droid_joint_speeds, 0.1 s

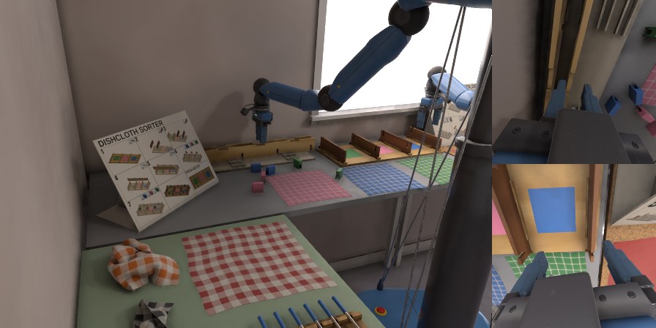R joints -11 26 82 0 -107 -19, 576 -120 132, 0 0 -100, 49 -87 0, 93. L joints 52 34 63 0 -97 -118, 420 649 99, 0 0 -100, -91 -41 0, 28. Torso joints 741. Base. Camera -1168 651 629, 92 4 -38, 4 -100 0

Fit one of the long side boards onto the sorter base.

[0.00, 0.00, 0.01, 0.00, 0.00, 0.00, 0.02, 0.00, 0.07, -0.16, 0.00, 0.07, -0.11, 0.71, 0.000, 0.000, 0.000, 0.00]
